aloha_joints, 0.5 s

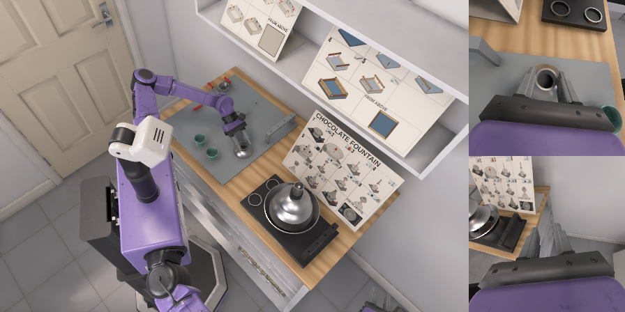R joints 111 65 64 65 135 66 -88, 660 -404 255, 55 65 -53, 76 -65 0, 31. L joints 83 97 74 113 116 52 -90, 430 335 56, 30 -65 -70, -91 -42 0, 43. Torso joints 779. Base. Camera 200 -490 1325, 12 52 -85, 98 -22 0
[1.455, 1.691, 1.284, 1.974, 2.023, 0.915, -1.565, 0.46, 1.933, 1.134, 1.121, 1.137, 2.363, 1.156, -1.532, 0.33, 0.779, 0.000, 0.000, 0.000]

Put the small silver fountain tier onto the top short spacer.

[1.587, 1.652, 1.446, 2.115, 1.850, 1.069, -1.236, 0.35, 1.931, 1.132, 1.121, 1.134, 2.364, 1.157, -1.534, 0.33, 0.779, 0.000, 0.000, 0.000]
